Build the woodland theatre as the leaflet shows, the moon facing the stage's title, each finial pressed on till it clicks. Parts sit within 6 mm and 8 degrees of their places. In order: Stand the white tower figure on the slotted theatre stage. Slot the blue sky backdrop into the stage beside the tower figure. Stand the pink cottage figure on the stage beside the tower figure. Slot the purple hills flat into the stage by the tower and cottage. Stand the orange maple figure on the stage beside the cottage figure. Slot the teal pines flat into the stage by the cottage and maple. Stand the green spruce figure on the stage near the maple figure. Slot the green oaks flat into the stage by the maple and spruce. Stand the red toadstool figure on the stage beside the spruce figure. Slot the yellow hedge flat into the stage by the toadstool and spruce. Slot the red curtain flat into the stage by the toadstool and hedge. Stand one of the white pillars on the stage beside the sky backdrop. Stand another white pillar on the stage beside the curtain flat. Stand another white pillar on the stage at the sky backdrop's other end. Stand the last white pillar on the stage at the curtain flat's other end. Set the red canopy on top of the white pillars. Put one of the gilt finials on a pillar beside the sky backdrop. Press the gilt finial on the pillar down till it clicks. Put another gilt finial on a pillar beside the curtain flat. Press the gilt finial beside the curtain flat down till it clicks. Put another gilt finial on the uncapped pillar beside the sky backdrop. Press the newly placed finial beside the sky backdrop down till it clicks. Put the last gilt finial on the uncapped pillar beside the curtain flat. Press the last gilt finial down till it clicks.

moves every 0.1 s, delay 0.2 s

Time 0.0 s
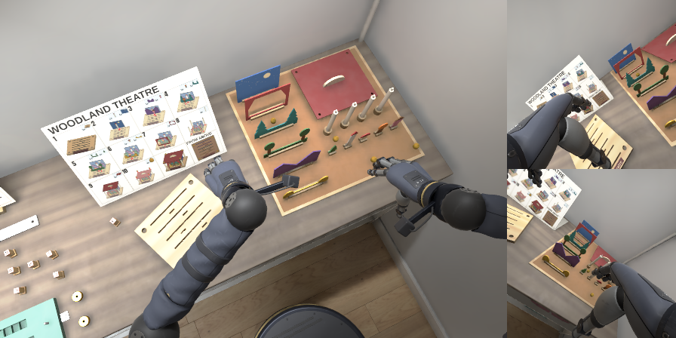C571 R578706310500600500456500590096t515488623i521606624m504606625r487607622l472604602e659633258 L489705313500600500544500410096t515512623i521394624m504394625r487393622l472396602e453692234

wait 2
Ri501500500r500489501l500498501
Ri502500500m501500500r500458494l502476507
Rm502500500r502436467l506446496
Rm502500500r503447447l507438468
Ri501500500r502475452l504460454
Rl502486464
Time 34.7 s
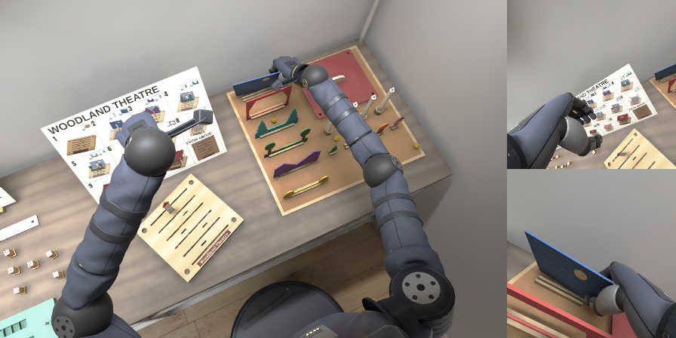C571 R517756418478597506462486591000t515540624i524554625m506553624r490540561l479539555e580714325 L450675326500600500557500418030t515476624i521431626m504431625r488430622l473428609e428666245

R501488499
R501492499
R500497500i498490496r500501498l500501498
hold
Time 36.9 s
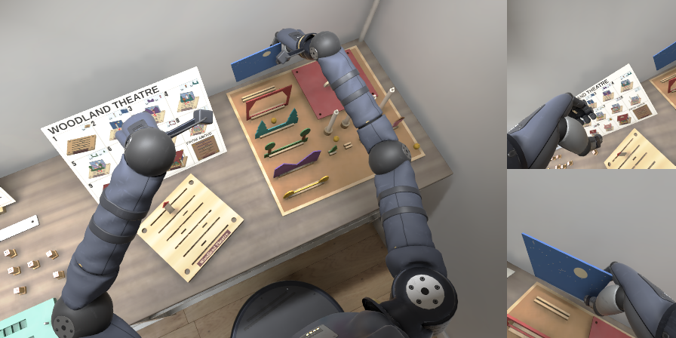C571 R517723418477597504458487590000t515541624i524554625m506553625r489542556l478541551e581702330 L450675326500600500557500418030t515476624i521431626m504431625r488430622l473428609e428666245

R483487461498496501500e513508497
R481503456498495501500
R480512454497495501500
R480513454497496501500
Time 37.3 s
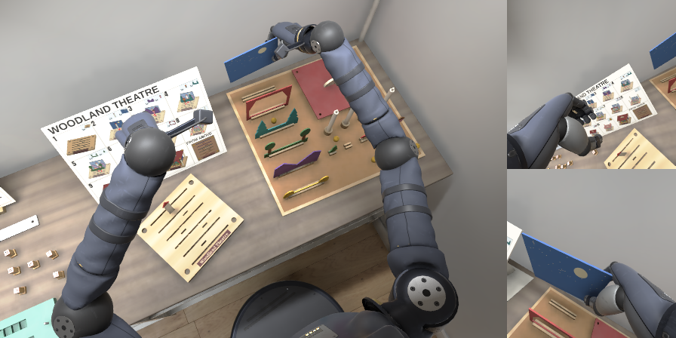C571 R512710406476597500453488587000t515541624i524554625m506553625r489542556l478541551e584699330 L450675326500600500557500418030t515476624i521431626m504431625r488430622l473428609e428666245

R479514455498496501500
R478514455498495501500
R476514456497495501500
R474514458497495501500
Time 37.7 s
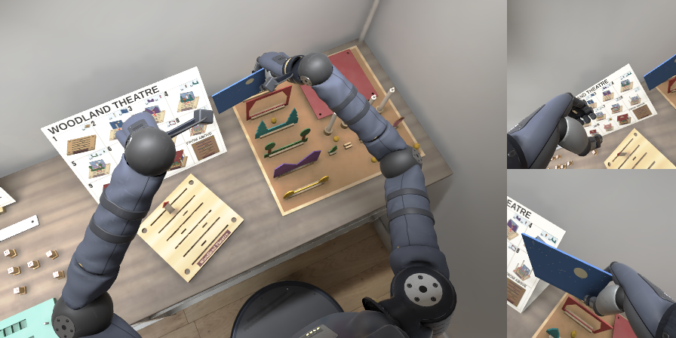C571 R502716383475597495446490584000t515541624i524554625m506553625r489542556l478541551e589709327 L450675326500600500557500418030t515476624i521431626m504431625r488430622l473428609e428666245

R471514460498495501500
R470514461498496501500
R468514462497496501500
R466514464497495501500e480509497
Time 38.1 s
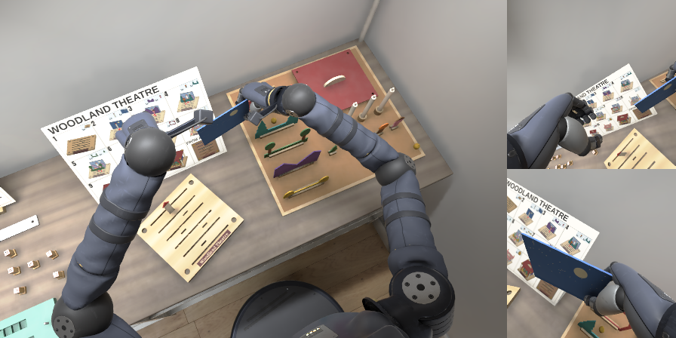C571 R491722365475596491441492580000t515541624i524554625m506553625r489542556l478541551e584715325 L450675326500600500557500418030t515476624i521431626m504431625r488430622l473428609e428666245

R465513466498495501500
R464513468498496501500
R462514469498496501500t503518493i497490496r500501500
R461514470498496501500
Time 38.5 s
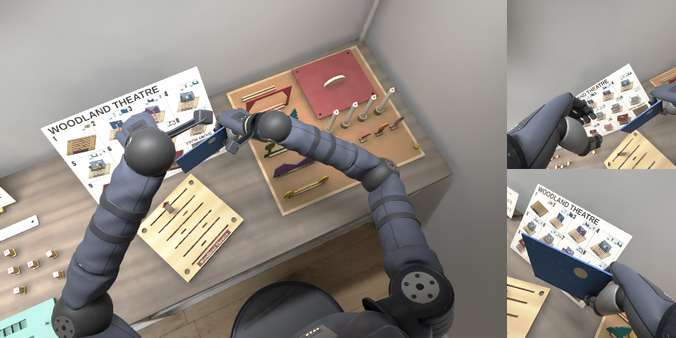C571 R478728351474596486436494577000t515541624i524554625m506553625r489542556l478541551e577718324 L450675326500600500557500418030t515476624i521431626m504431625r488430622l473428609e428666245

R461513470498496501500
R461514471498496501500
R464519473498495501500
R469526476498494501500
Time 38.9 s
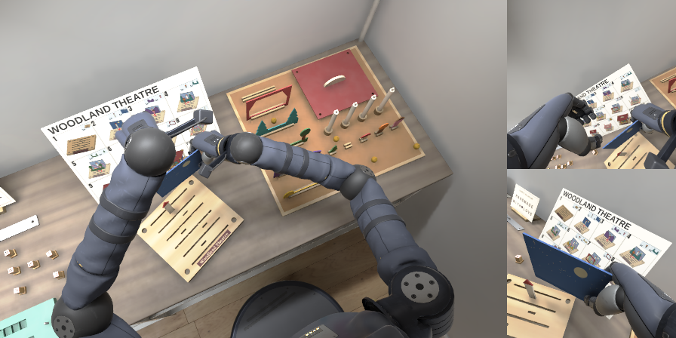C571 R461734337474595481432496573000t515541624i524554625m506553625r490543556l478541551e564722320 L450675326500600500557500418030t515476624i521431626m504431625r488430622l473428609e428666245

R482532486498494502500
R494535495498494502500e504511493
R500528501498496502500
R501518501
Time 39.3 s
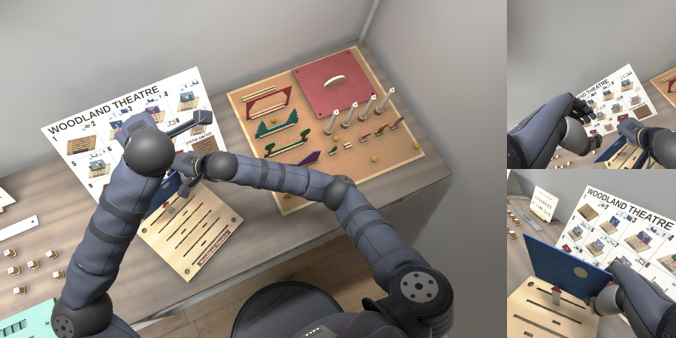C571 R448745327475594476426497567000t515541624i524554625m506553625r490543556l478541551e555727315 L450675326500600500557500418030t515476624i521431626m504431625r488430622l473428609e428666245

R501508500
hold
hold
hold
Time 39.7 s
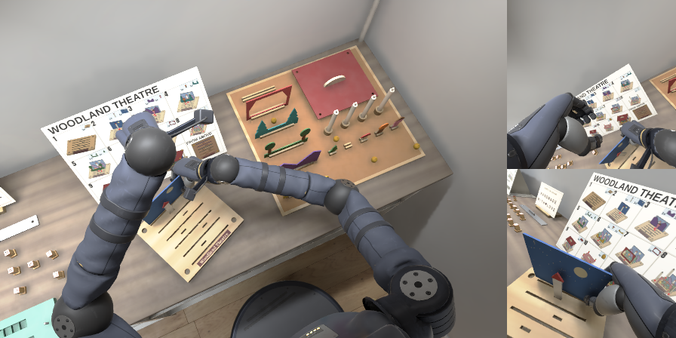C571 R448754327474593474423497564000t515541624i524554625m506553625r490543556l478541551e557729313 L450675326500600500557500418030t515476624i521431626m504431625r488430622l473428609e428666245

hold
hold
hold
hold
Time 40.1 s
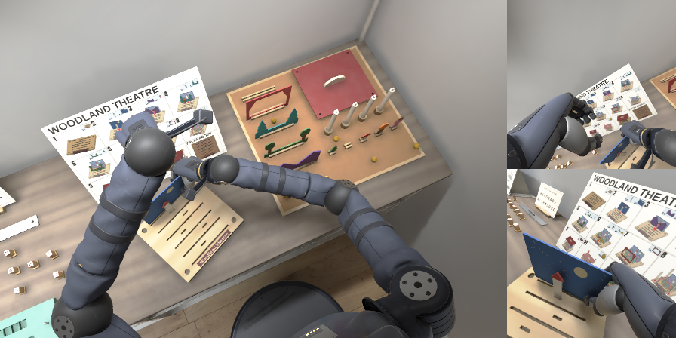C571 R448754327474593474423497564000t515541624i524554625m506553625r490543556l478541551e557729313 L450675326500600500557500418030t515476624i521431626m504431625r488430622l473428609e428666245

hold
R499502500499499500500
R499504501
R499505501499498500500
R499505501498498500500
R499504501
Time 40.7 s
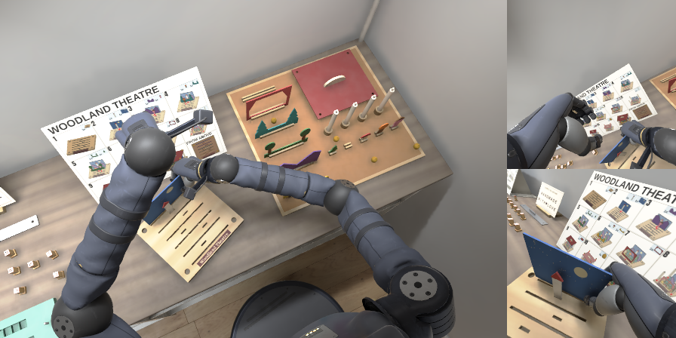C571 R447755327475593472423498563000t515541624i524554625m506553625r490543556l478541551e556729313 L450675326500600500557500418030t515476624i521431626m504431625r488430622l473428609e428666245

hold
R500502500
R500502500
R499502500
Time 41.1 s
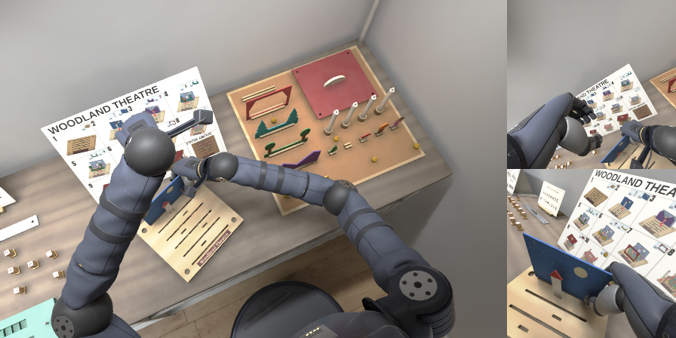C571 R447756327475592471422499562000t515541624i524554625m506553625r490543556l478541551e556729313 L450675326500600500557500418030t515476624i521431626m504431625r488430622l473428609e428666245

R500501501
R501501501
R502501502
R502501501501500500500
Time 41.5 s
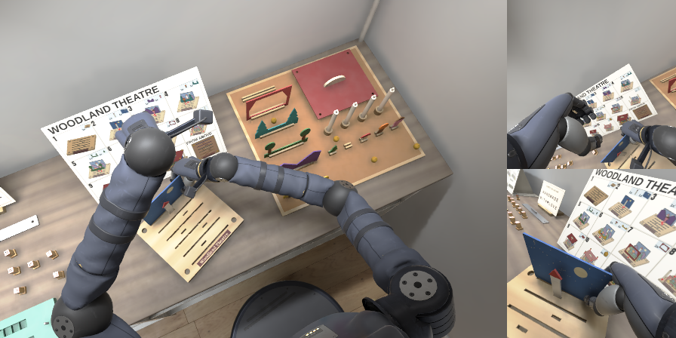C571 R447757328475592471422499562000t515541624i524554625m506553625r490543556l478541551e556730313 L450675326500600500557500418030t515476624i521431626m504431625r488430622l473428609e428666245

hold
R501501500502500498500
R500501500502500498500
R499501499502500498500
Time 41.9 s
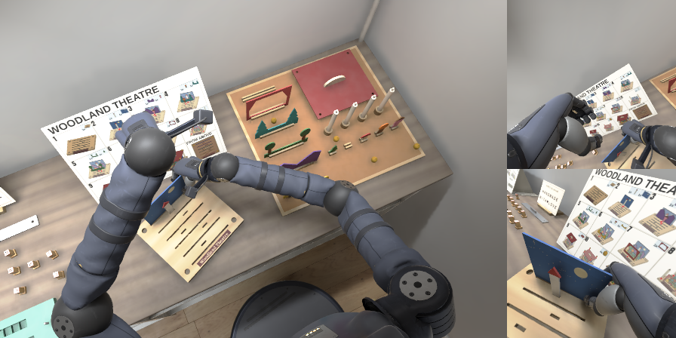C571 R447758328475593472422498562000t515541624i524554625m506553625r490543556l478541551e557730313 L450675326500600500557500418030t515476624i521431626m504431625r488430622l473428609e428666245

R499501499
R499500499501500499500
R500500499
hold
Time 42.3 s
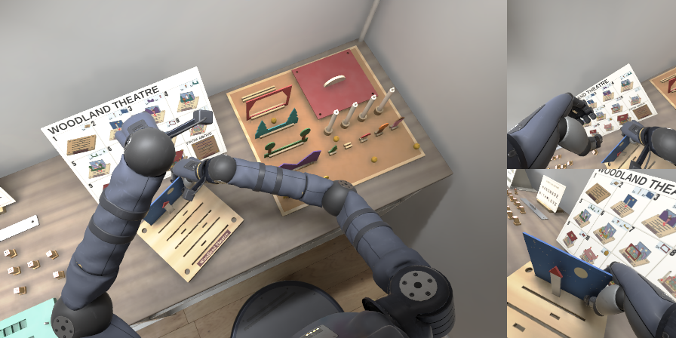C571 R447758328478594474422499562000t515541624i524554625m506553625r490543556l478541551e555729313 L450675326500600500557500418030t515476624i521431626m504431625r488430622l473428609e428666245

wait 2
R500502500
R500504500
R500504500
R500503500t502513495i498492497m500495498
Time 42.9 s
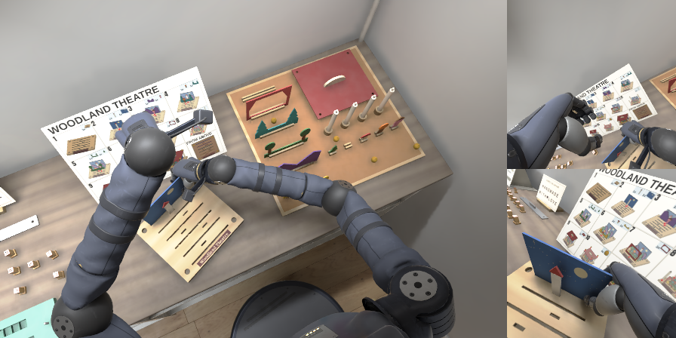C571 R447759328478594475422499562000t515541624i524554625m506553625r490543556l478541551e555729312 L450675326500600500557500418030t515476624i521431626m504431625r488430622l473428609e428666245

Rt501505498i499497499m500498499
Rt500499500i500501500m500501500
Rt500498500i500502500m500502500
Rt500497500i500503500m500503500
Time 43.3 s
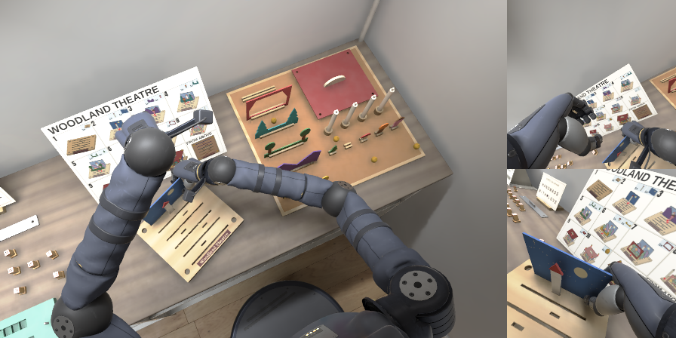C571 R447760328478594474422499562000t515540624i524554625m506554625r490543556l478541551e555730312 L450675326500600500557500418030t515476624i521431626m504431625r488430622l473428609e428666245

Rt500496500i500504500m500504500
hold
Rt500497500i500503500m500503500r500498503l500500503
Rm500502500r500498506l500499503
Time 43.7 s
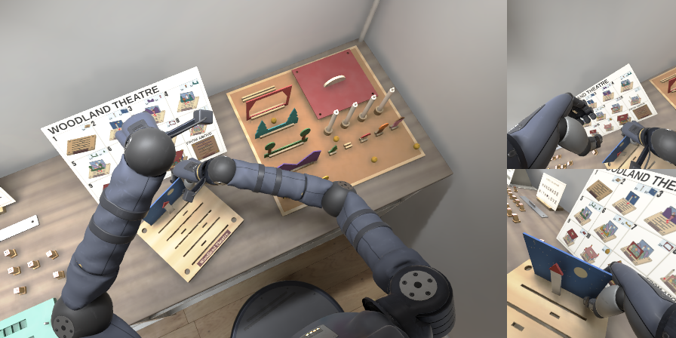C571 R447760328478594474422499562006t515536624i524558625m506557625r490543556l478541551e555730312 L450675326500600500557500418030t515476624i521431626m504431625r488430622l473428609e428666245

Rr500499505l501498506
Rt500499500r500500503l501499503
R501500499r500500502l500500503
R502500498r500500502l500500502
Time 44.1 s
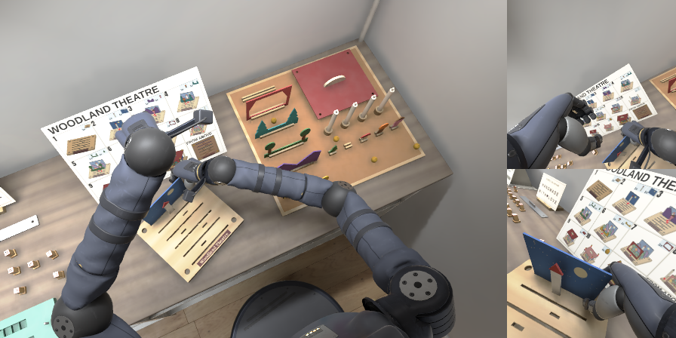C571 R447760328478594474422499562010t515534624i524560625m506560625r490541561l478540554e555730312 L450675326500600500557500418030t515476624i521431626m504431625r488430622l473428609e428666245

Rr500500502
Rr500500502
Rr500500502l501500501
hold
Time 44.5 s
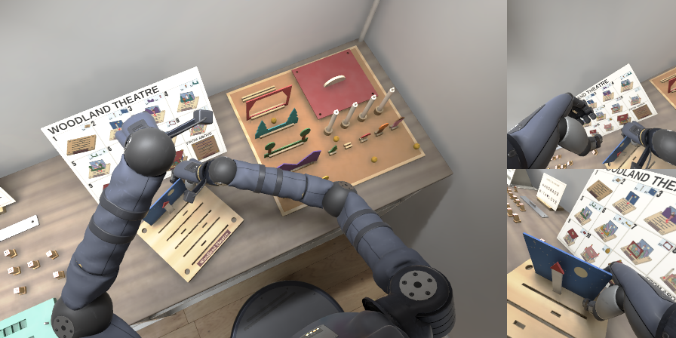C571 R448760327478594474422499562011t515534624i524560625m506560625r490541564l478540558e556730312 L450675326500600500557500418030t515476624i521431626m504431625r488430622l473428609e428666245

Rr500499501
Rr500499501l500499501e498507494
Re494514486
Re492517482
Re491515482
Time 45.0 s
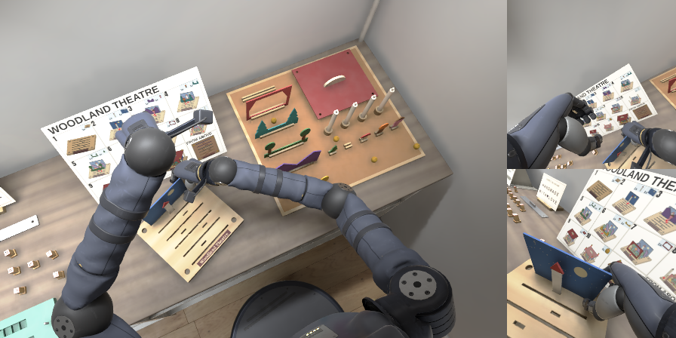C571 R447760327478594474422499562011t515534624i524560625m506560625r490540566l479539559e555731311 L450675326500600500557500418030t515476624i521431626m504431625r488430622l473428609e428666245

Re493511486
hold
hold
hold
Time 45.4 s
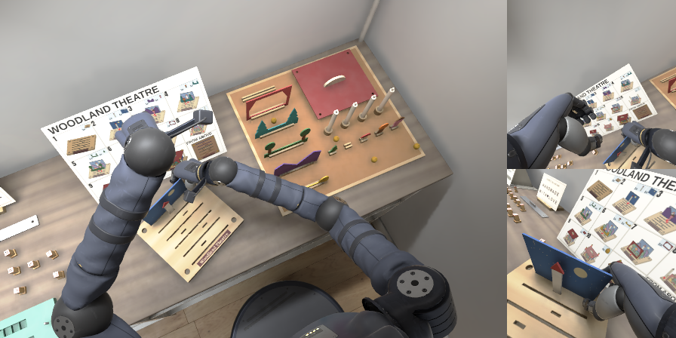C571 R447760327478594474422499562011t515534624i524560625m506560625r490540566l478539560e552737304 L450675326500600500557500418030t515476624i521431626m504431625r488430622l473428609e428666245

hold
hold
R501494501
R502487502e502493508
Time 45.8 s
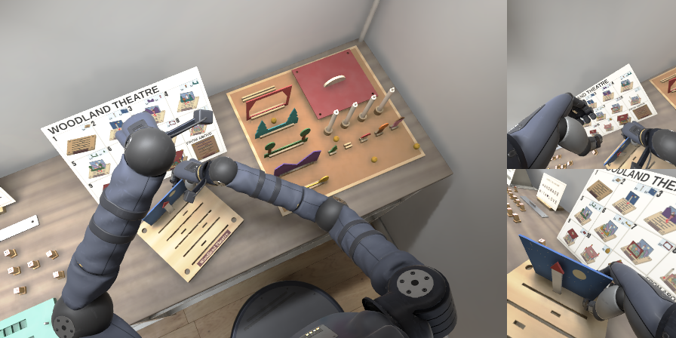C571 R447760327478594474422499562011t515534624i524560625m506560625r490540566l478539560e552738304 L450675326500600500557500418030t515476624i521431626m504431625r488430622l473428609e428666245

R502479502e504487514
R503474503t500497500i500503500m500503500e502486514
R502468502501502499500e497486511
R501463500502503499500i500502500
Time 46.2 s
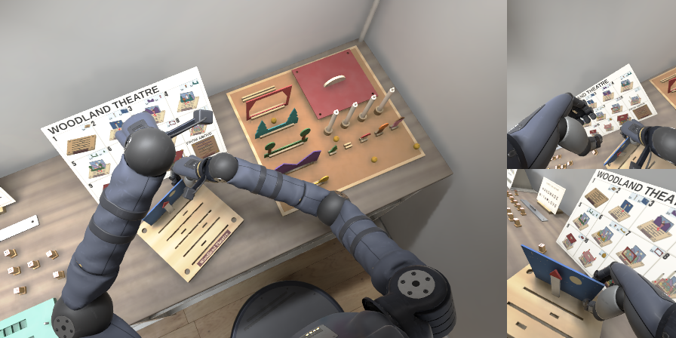C571 R448753328478594475422498562011t515533624i524560625m506560625r490540566l478539560e553735307 L450675326500600500557500418030t515476624i521431626m504431625r488430622l473428609e428666245

R504456500502504498500
R510455501502505497500e497478516
R526470504503505497500e514487515
R543489508502504498500e532501511
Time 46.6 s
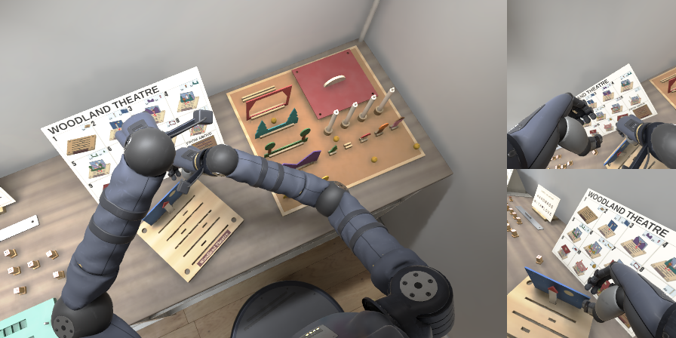C571 R451734329479596479426498567017t515531624i524563625m506563625r490540566l478539560e550725314 L450675326500600500557500418030t515476624i521431626m504431625r488430622l473428609e428666245

R551499509501503499500
R552502509501503499500
R551504509501503498500
R551505508501502498500
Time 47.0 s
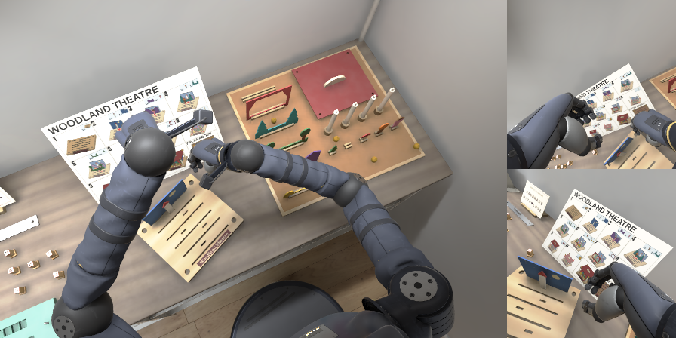C571 R471731333480597483430498571017t515531624i524563625m506563625r490540566l478539560e567727317 L450675326500600500557500418030t515476624i521431626m504431625r488430622l473428609e428666245

R551504508501502498500
R551504509501502498500
R551504509501502498500
R551504509501503498500
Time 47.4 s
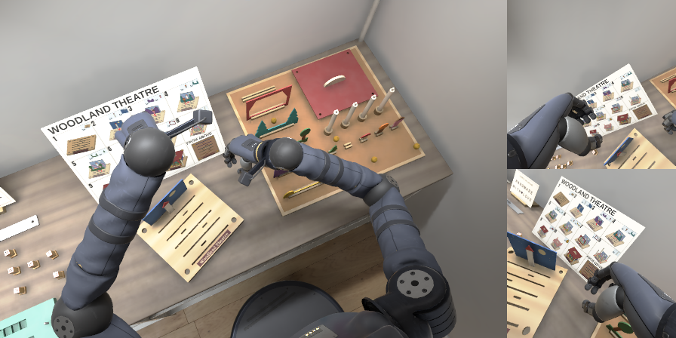C571 R494733337482597486432498574017t515531624i524563625m506563625r490540566l478539560e587729316 L450675326500600500557500418030t515476624i521431626m504431625r488430622l473428609e428666245

R550503509501503499500
R550503509502503499500
R550504511502503498500
R550504512501503498500
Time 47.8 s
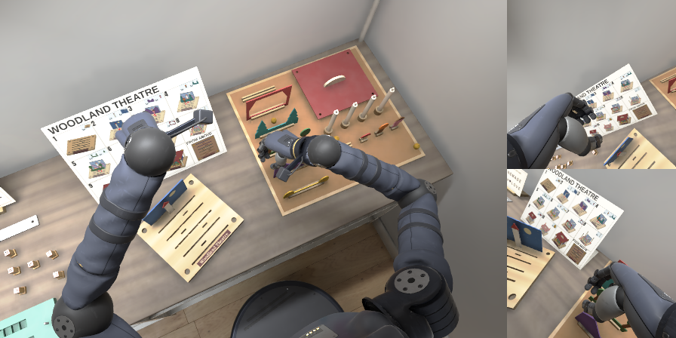C571 R513734340482598489435497576017t515531624i524563625m506563625r490540566l478539560e604727313 L450675326500600500557500418030t515476624i521431626m504431625r488430622l473428609e428666245

R550504514501503498500
R549504514502503498500
R548504515502504498500
R548504516502504498500
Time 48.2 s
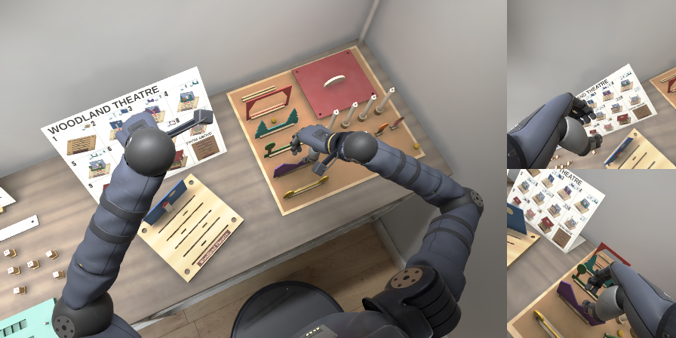C571 R538736347485599493439497579017t515531624i524563625m506563625r490540566l478539560e632715303 L450675326500600500557500418030t515476624i521431626m504431625r488430622l473428609e428666245

R548504518502504498500e523491474
R548505519502504497500e513509474
R548505520502504497500e508515476
R547505521502505497500
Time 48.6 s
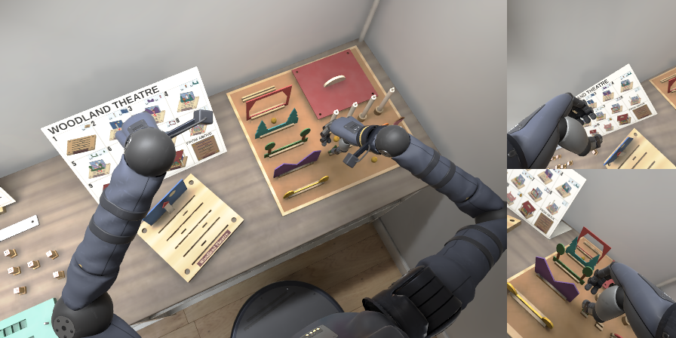C571 R557737354487599496443496582017t515531624i524563625m506563625r490540566l478539560e642709294 L450675326500600500557500418030t515476624i521431626m504431625r488430622l473428609e428666245

R546505522502505497500
R546505522503505497500
R546504522503505497500
R546504523503505497500
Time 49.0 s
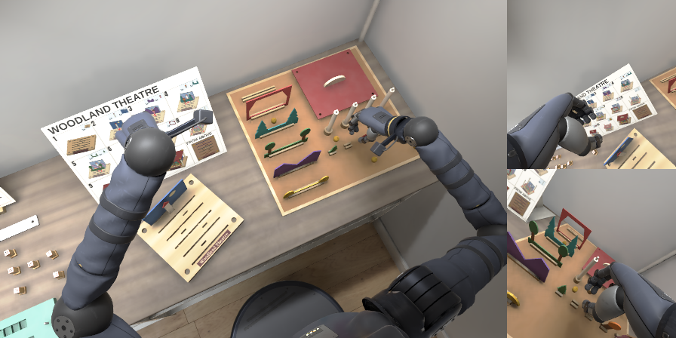C571 R577740364490600500449495586017t515531624i524563625m506563625r490540566l478539560e644715285 L450675326500600500557500418030t515476624i521431626m504431625r488430622l473428609e428666245

R546505523502505498500
R545505523502504498500
R541504521503504497500
R537503519503504497500e502495501
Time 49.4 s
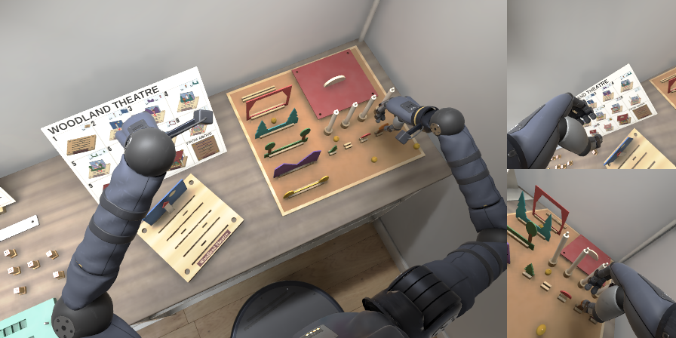C571 R600742376494600505456493589017t515531624i524563625m506563625r490540566l478539560e645717282 L450675326500600500557500418030t515476624i521431626m504431625r488430622l473428609e428666245

R527502513502503498500
R516501508501502499500
R507500504
hold
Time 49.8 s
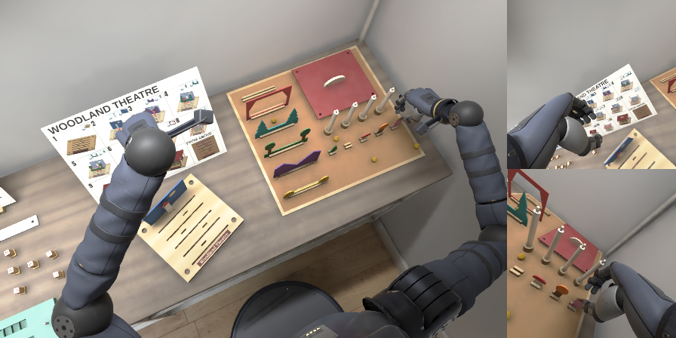C571 R612743382496600508459491591017t515531624i524563625m506563625r490540566l478539560e645716282 L450675326500600500557500418030t515476624i521431626m504431625r488430622l473428609e428666245

hold
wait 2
R500506499
R500512499
R499517499
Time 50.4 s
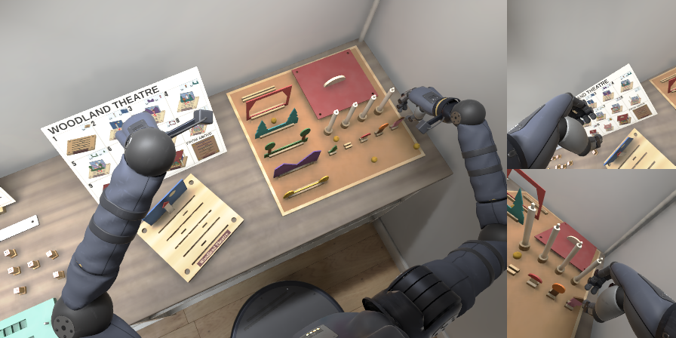C571 R613743382497600508460491591017t515531624i524563625m506563625r490540566l478539560e645716283 L450675326500600500557500418030t515476624i521431626m504431625r488430622l473428609e428666245

R499518500
R500516501
R500512501
R499507500
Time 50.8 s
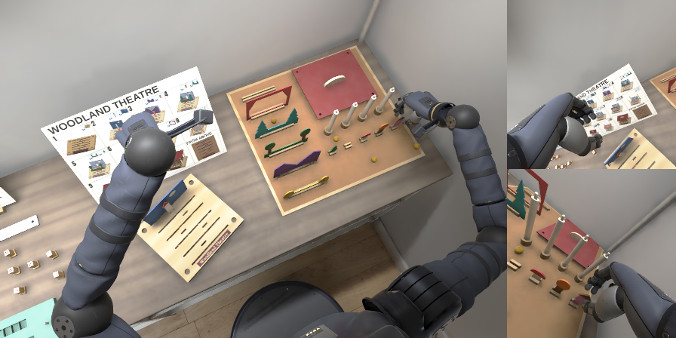C571 R613750382497600508460492591017t515531624i524563625m506563625r490540566l478539560e644718281 L450675326500600500557500418030t515476624i521431626m504431625r488430622l473428609e428666245

hold
R500499500
Rt500503500i500496500m500496500
Rt500504500i500495500
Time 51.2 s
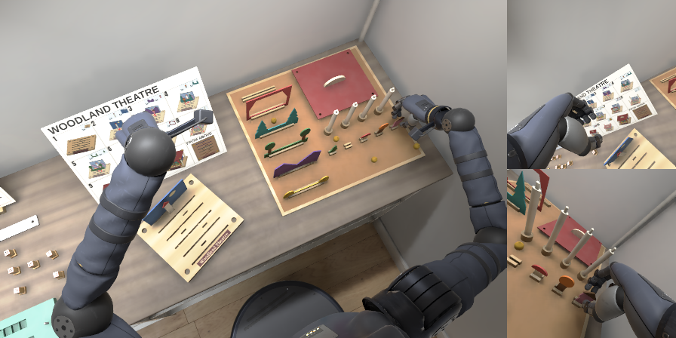C571 R613753382497600508460491591017t515531624i524563625m506563625r490540566l478539560e644719281 L450675326500600500557500418030t515476624i521431626m504431625r488430622l473428609e428666245

Ri500495500m500496500
Rt500504500i500495500m500495500
Ri500495500
Rt500503500i500495500m500495500
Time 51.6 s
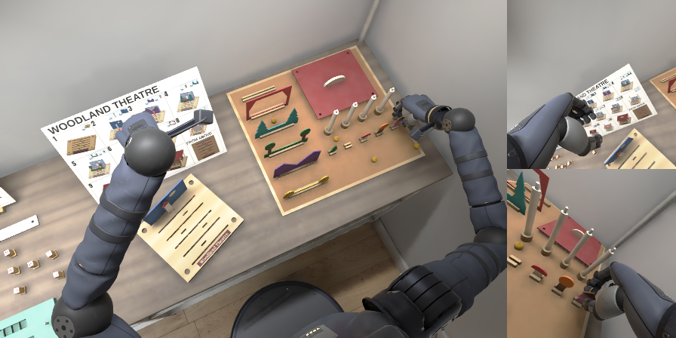C571 R613753382497600508460491591008t515535624i524557626m506558625r490540566l478539560e644719281 L450675326500600500557500418030t515476624i521431626m504431625r488430622l473428609e428666245

Rt500503500i500495500m500495500
Rt500504500m500495500
Rt500501500i499498499m500500499
Rt501506498i499497498m500499498r500500499l501500499
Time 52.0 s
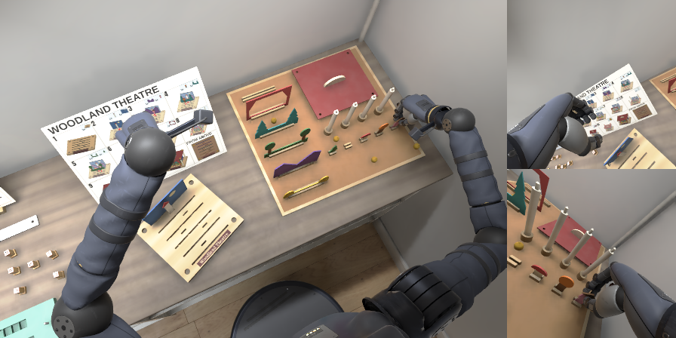C571 R613753382497600508460491591001t515537624i524553626m506553625r490540566l478539560e644719281 L450675326500600500557500418030t515476624i521431626m504431625r488430622l473428609e428666245

Rt501511495i498495497m499496497r500500497l501500497
Rt502514494i498493497m499494497
Rt501512496r500500497
Rm500495498r500500497l501501497
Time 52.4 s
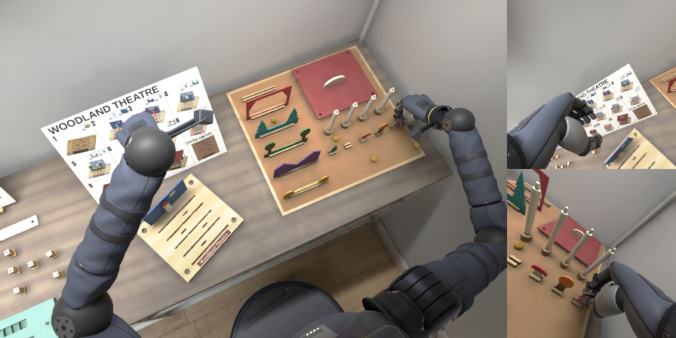C571 R613753382497600508460491591000t515539624i524552625m506553624r490540564l479539558e644719281 L450675326500600500557500418030t515476624i521431626m504431625r488430622l473428609e428666245

R500499500
R500495500r500500497
R500491500r500501497l500500498
R500490500
R500490499r500501497l500500498
